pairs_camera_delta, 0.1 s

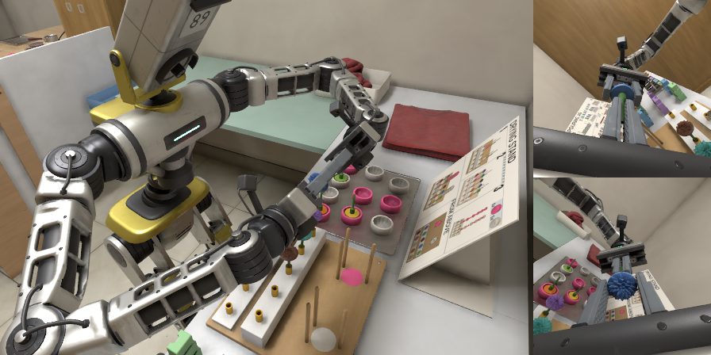R 94 9 638, 59 -51 63, 42 -47 -77, 39. L 120 -12 665, -58 50 -64, -42 48 77, 5. Base. Camera 1489, -4 -80 -60

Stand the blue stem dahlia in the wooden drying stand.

R: position x=+0 y=+0 z=+0 rotation rx=+0.0 ry=+0.1 rz=+0.0 grip=-6 | L: rotation rx=+0.0 ry=+0.1 rz=+0.1 grip=+21 | base forward=+0 left=+0 turn_left=+0.0
